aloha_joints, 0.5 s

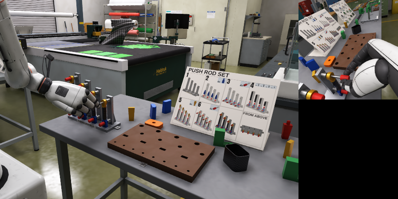R joints -42 23 128 122 -72 50, 573 144 116, 77 1 -64, 2 -100 1, 2, tips 21 49 177, 23 80 179, 9 64 89, -15 61 79, -31 60 72. Torso joints 575. Base. Camera -53 -539 462, 79 51 -33, 55 -83 2
[-0.740, 0.404, 2.242, 2.136, -1.261, 0.880, 0.02, 0.021, 0.049, 0.177, 0.023, 0.080, 0.179, 0.009, 0.064, 0.089, -0.015, 0.061, 0.079, -0.031, 0.060, 0.072, 0.575, 0.000, 0.000, 0.000]

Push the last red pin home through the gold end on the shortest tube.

[-0.686, 0.446, 2.165, 2.103, -1.238, 0.828, 0.00, 0.023, 0.063, 0.173, 0.025, 0.066, 0.173, 0.009, 0.064, 0.089, -0.015, 0.061, 0.079, -0.031, 0.060, 0.072, 0.575, 0.000, 0.000, 0.000]
